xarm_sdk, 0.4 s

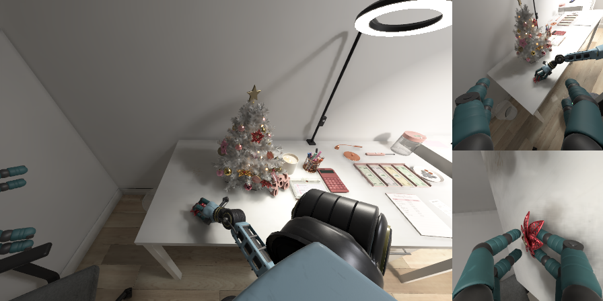R 464 -231 28, 82 15 -55, -54 -10 -84, 20, tips 19 -18 130, 19 18 131, -19 18 131, -19 -17 131. L 465 100 447, 8 -84 -53, -96 7 -27, 112, tips 19 66 131, 19 -66 131, -19 -66 131, -19 66 131. Camera 114 -59 688, 55 -54 -64, -70 -71 0
right.set_servo_cartesian([464.5, -230.8, 28.1, -123.2, 0.1, -79.7])
right.set_gripper_position(152)
right.move_thumb(18.7, -17.9, 130.4)
right.move_index(18.6, 18.3, 130.8)
right.move_middle(-18.6, 17.7, 130.9)
right.move_ring(-18.6, -17.4, 130.7)
left.set_servo_cartesian([465.4, 100.3, 447.4, -153.2, -53.6, -116.5])
left.set_gripper_position(850)
left.move_thumb(18.6, 66.1, 131.0)
left.move_index(18.6, -66.2, 131.0)
left.move_middle(-18.6, -66.2, 131.0)
left.move_ring(-18.6, 66.2, 131.0)

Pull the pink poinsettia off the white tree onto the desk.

right.set_servo_cartesian([424.3, -238.3, 29.4, -123.2, 0.1, -79.7])
right.set_gripper_position(149)
right.move_thumb(18.7, -18.0, 131.4)
right.move_index(18.6, 17.8, 130.8)
right.move_middle(-18.6, 17.6, 130.8)
right.move_ring(-18.6, -18.8, 130.7)
left.set_servo_cartesian([465.4, 100.2, 447.4, -153.1, -53.6, -116.5])
